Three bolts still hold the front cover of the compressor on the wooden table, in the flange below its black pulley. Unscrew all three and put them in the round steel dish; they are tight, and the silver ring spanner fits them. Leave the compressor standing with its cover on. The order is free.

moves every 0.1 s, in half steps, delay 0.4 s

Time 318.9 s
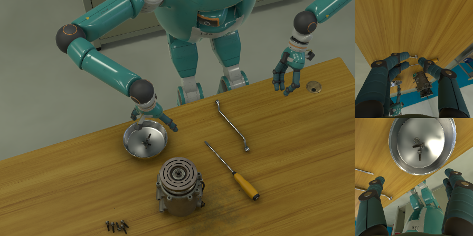C557 R461915514509598518410500543121t500430646i512568647m488568647e401853553 L569901531477588458544471415018t500518645i512483647m488483647e639831601

R561502520489466500500t500506499i500489499m500490499
R561502520489466498500t500506500i500489500m500489500
R561502520490466497500t500507500i500488500m500489500
R559502521491466499500t500508500i500488500m500488500
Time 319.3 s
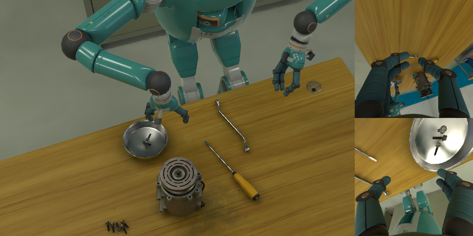C557 R473916518505599512402503520096t500442646i512554647m488555647e405855548 L569901531477588458544471415018t500518645i512483647m488483647e639831601

R559504521489466500500t500508500i500488500m500488500
R561504520489466498500t500509500i500488500m500488500
R561502520489466498500t500509500i500488500m500488500
R559502521489466500500t500509500i500488500m500488500
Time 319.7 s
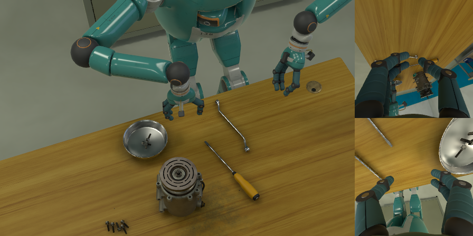C557 R487916522504600506400504495076t500449646i512541647m488543647e413857542 L569901531477588458544471415018t500518645i512483647m488483647e639831601

R559504521489466500500t500511500i500490500m500488500
R561506520489466498500t500512500i500495500m500494500e552504479
R558522519491472499500t500513500i500496500m500495500
R556544518494480500500i500499500m500499500
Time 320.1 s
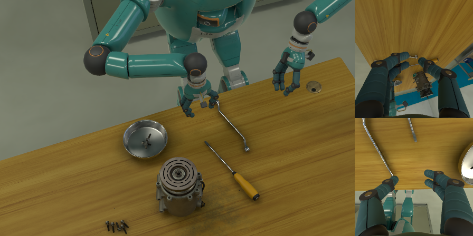C557 R500917526504600498405503469052t500460646i512527647m488529647e422860536 L569901531477588458544471415018t500518645i512483647m488483647e639831601

R546558515497488499500t500508497i500493498m500492498
R533554509t500504500i500499500m500499500
R517536504t500507498i500495499m500495498
R507516502t500514496i500491497m500490497
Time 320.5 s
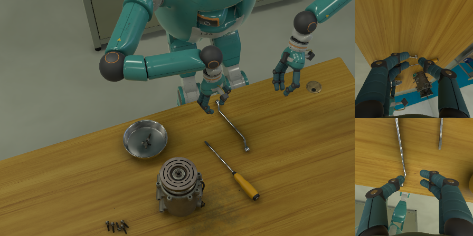C557 R513920530505600492415500448030t500473646i512520647m488521647e434862531 L569901531477588458544471415018t500518645i512483647m488483647e639831601

Rt500500501i500502501m500502501
hold
Ri500507502m500507502
R500502500t500495501i500505501m500505501
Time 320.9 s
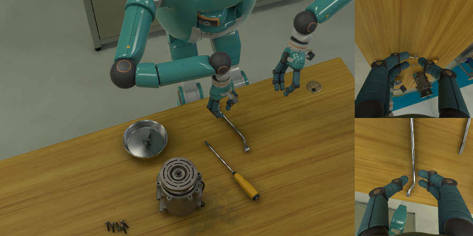C557 R519930532506599491417500445018t500481645i512516646m488516646e442869529 L569901531477588458544471415018t500518645i512483647m488483647e639831601

R500510500i500503500m500503500
R499516498
R499516498
R500516500
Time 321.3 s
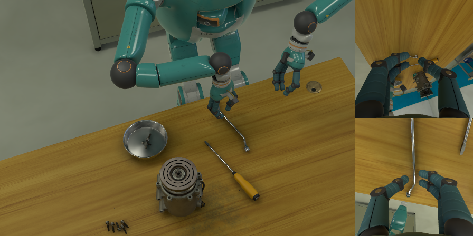C557 R519930532506599491417500445021t500480646i512518647m488518647e442870529 L569901531477588458544471415018t500518645i512483647m488483647e639831601

R500516500
R500512500
R500506500
hold
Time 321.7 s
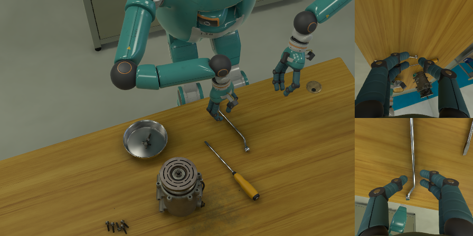C557 R519933532506599491417500445026t500478646i512520647m488520647e442871529 L569901531477588458544471415018t500518645i512483647m488483647e639831601

hold
hold
R500504500
R500508500
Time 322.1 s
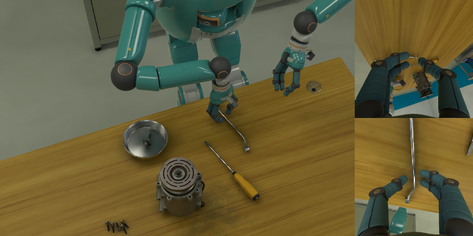C557 R519936532506599491417500445026t500478646i512521647m488521647e442873530 L569901531477588458544471415018t500518645i512483647m488483647e639831601

R500508500
R500508500
hold
Rm500501501
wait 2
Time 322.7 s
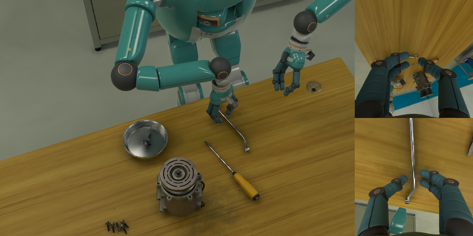C557 R519936532506599491417500445026t500478646i512521647m488520646e442873530 L569901531477588458544471415018t500518645i512483647m488483647e639831601

R500506500t500506500i500495500m500496501
R500504500
Rt500506500i500495500
Rt500506500i500495500m500495500
R501504502t500506500i500495500m500494500
Rt500506500i500495500
Rt500506500i500495500m500495500
Rt500506500i500495500m500495500
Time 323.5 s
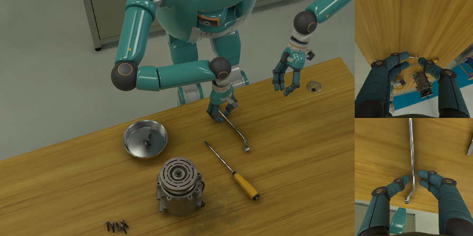C557 R519936532505599491417499445018t500483646i512516647m488519647e442873530 L569901531477588458544471415018t500518645i512483647m488483647e639831601

R501502502t500501500i500499500m500495500
Rt500500499m500495500
R500504500m500495500
Rt500505498i500496498m500498499
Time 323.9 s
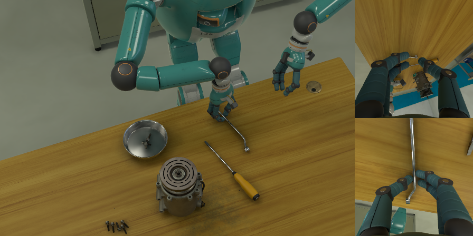C557 R519936532505599491417500445007t500490646i512511647m488515647e442873530 L569901531477588458544471415018t500518645i512483647m488483647e639831601

Rt500512496i500492497m500495498
Rt500517492i500488495m500491495
Rt500517491i500486494m500488495
Rt500516492
hold
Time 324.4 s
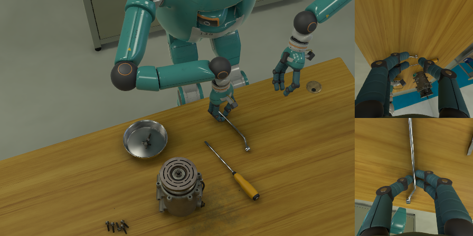C557 R519936532506599491417500445004t500490646i512511647m488511647e442873530 L569901531477588458544471415018t500518645i512483647m488483647e639831601

hold
R500504500
hold
hold
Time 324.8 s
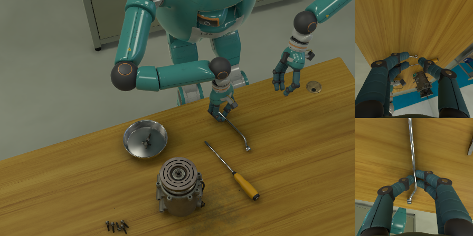C557 R519936532506599491417500445000t500493645i512510647m488511646e442873530 L569901531477588458544471415018t500518645i512483647m488483647e639831601

hold
R497478497
R493458494
R488452490
R483458489
R488474492
hold
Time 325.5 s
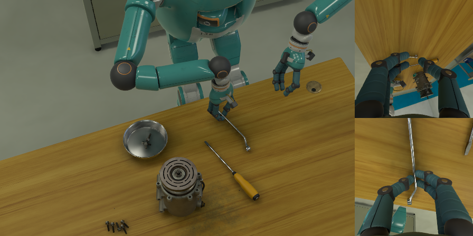C557 R518933531506599491417500445000t500493645i512510647m488511646e441872530 L569901531477588458544471415018t500518645i512483647m488483647e639831601

hold
hold
R491498476497508503500
R482498451496516506500
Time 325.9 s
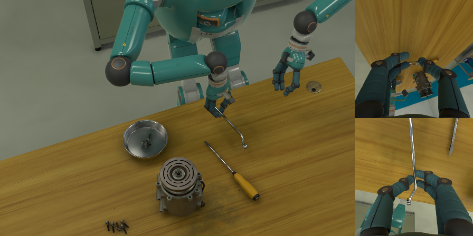C557 R516926529506599491417500445000t500493645i512510647m488511646e438867530 L569901531477588458544471415018t500518645i512483647m488483647e639831601

R475496433495520508500
R471496423495524510500
R472496419495524510500
R476498417493522511500
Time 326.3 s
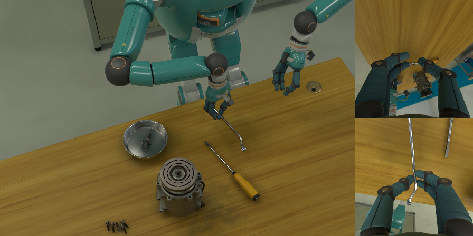C557 R514926526504599490415498448000t500493645i512510647m488511646e438867530 L569901531477588458544471415018t500518645i512483647m488483647e639831601

R485502414495518508500
R493506413496512506500
R502510414497506503500
R511512415498502501500
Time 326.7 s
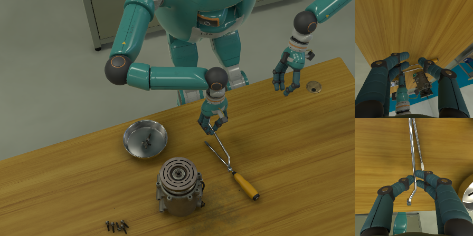C557 R508925509494599487407490464000t500493645i512510647m488511646e438865530 L569901531477588458544471415018t500518645i512483647m488483647e639831601

R514512416
R515512415
R515514420
R515516424
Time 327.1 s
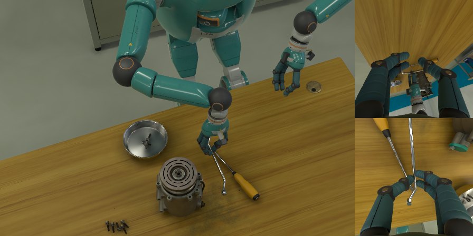C557 R507927490489598486405486471000t500493645i512510647m488511646e444866528 L569901531477588458544471415018t500518645i512483647m488483647e639831601

R513516438t500515493i500485493
R512516451
R511516460
R508516465
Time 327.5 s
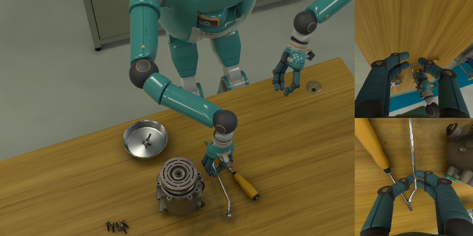C557 R510930472489599487405486472000t500493645i512510647m488511646e457868527 L569901531477588458544471415018t500518645i512483647m488483647e639831601

R505510479
hold
hold
hold
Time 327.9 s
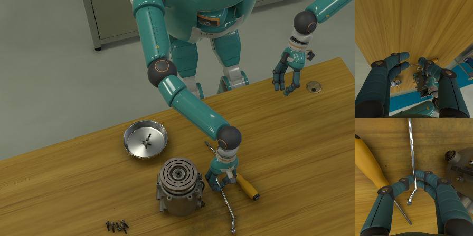C557 R512934461490599486405486471000t500493646i512510647m488511646e471870528 L569901531477588458544471415018t500518645i512483647m488483647e639831601

hold
R500502500
R500506500
R500508500
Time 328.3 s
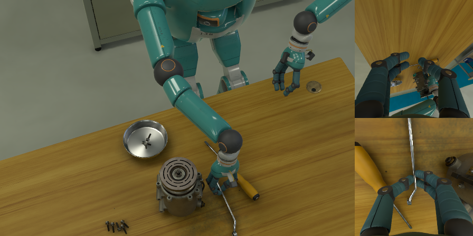C557 R512935460490598486405486471000t500493646i512510647m488511646e476870529 L569901531477588458544471415018t500518645i512483647m488483647e639831601

R500508500
R500508500
R500500500
hold
hold
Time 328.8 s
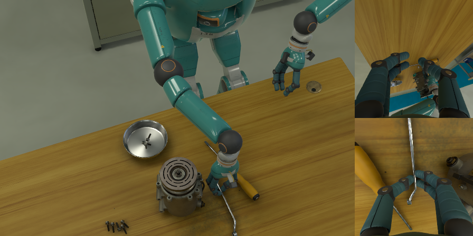C557 R512936460490598485405486472000t500493646i512510647m488511646e476871529 L569901531477588458544471415018t500518645i512483647m488483647e639831601

hold
hold
R500500500
Rt500511495i500489495m500490496
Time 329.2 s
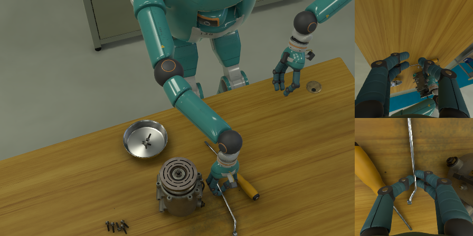C557 R512936460490598485405486471000t500493645i512510647m488511646e476871529 L569901531477588458544471415018t500518645i512483647m488483647e639831601

Rt500504499i500496499m500497499
Rt500499500i500501500m500501500
Rt500498500i500502500m500502500
Rt500497500i500503500m500503500
Rt500496500i500504500m500504500
Rt500489500i500506500m500506500
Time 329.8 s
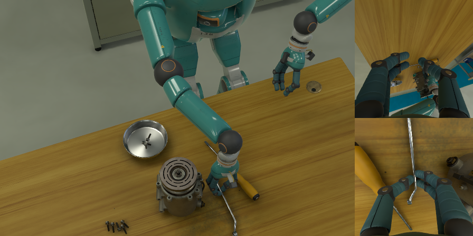C557 R512936460490598485405486471001t500492646i512510647m488511646e476871529 L569901531477588458544471415018t500518645i512483647m488483647e639831601

Rt500488500i500504500m500504500
Rt500489500m500501500
R500502500t500492500
Ri500500499
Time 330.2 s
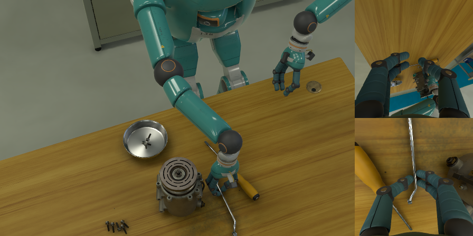C557 R512936460490598485405486471007t500490646i512514647m488514647e476871529 L569901531477588458544471415018t500518645i512483647m488483647e639831601

hold
Rt500498501
hold
Rt500499501
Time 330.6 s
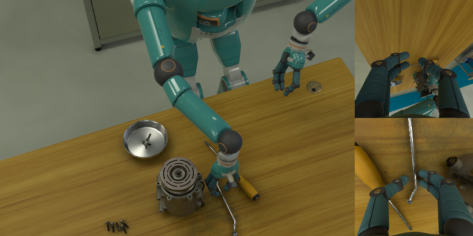C557 R512936460490598485405486472021t500480645i512517647m488518647e476871529 L569901531477588458544471415018t500518645i512483647m488483647e639831601

R500498500t500500501
R503480501498500501500
R507462497495500498500t500501501
R514466480485496493500t500503500
R520484461474494488500
R522496451469494486500
R522498449469494486500
